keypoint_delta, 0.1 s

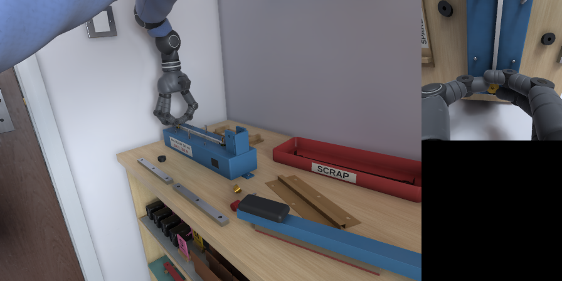R -133 264 903, 0 100 0, -80 0 -60, 0, tips 0 -15 158, 15 -3 155, -15 17 160. Camera 339, -3 35 94, 100 10 0

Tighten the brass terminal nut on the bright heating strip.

R498500499501500498500500500t500518489i500495497m500481490
